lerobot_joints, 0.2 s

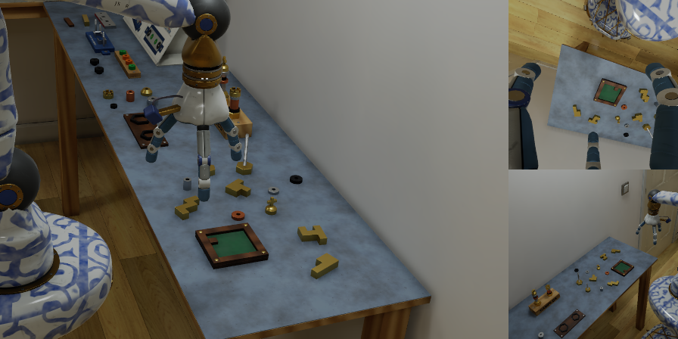R joints -10 -9 -16 113 -2 75 -94, 365 -43 266, 0 0 -100, 1 100 0, 142, tips 0 -81 147, 70 41 147, -70 41 147. Torso joints 525. Base. Camera 194 -1118 881, 21 85 -49, 98 -19 8
{"j1.pos": -10.1, "j2.pos": -8.9, "j3.pos": -15.9, "j4.pos": 113.1, "j5.pos": -2.5, "j6.pos": 75.4, "j7.pos": -94.4, "grip.pos": 100, "thumb_x.pos": 0.0, "thumb_y.pos": -81.4, "thumb_z.pos": 146.7, "index_x.pos": 70.3, "index_y.pos": 40.6, "index_z.pos": 146.8, "middle_x.pos": -70.3, "middle_y.pos": 40.6, "middle_z.pos": 146.8, "t1.pos": 524.9, "forward.pos": 0.0, "left.pos": 0.0, "turn_left.pos": 0.0}

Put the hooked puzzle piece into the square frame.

{"j1.pos": -10.6, "j2.pos": -5.5, "j3.pos": -15.0, "j4.pos": 112.1, "j5.pos": -1.5, "j6.pos": 73.2, "j7.pos": -90.8, "grip.pos": 89, "thumb_x.pos": 0.0, "thumb_y.pos": -69.4, "thumb_z.pos": 146.7, "index_x.pos": 60.3, "index_y.pos": 34.6, "index_z.pos": 146.8, "middle_x.pos": -60.2, "middle_y.pos": 34.5, "middle_z.pos": 146.8, "t1.pos": 524.9, "forward.pos": -0.1, "left.pos": 0.0, "turn_left.pos": 0.0}
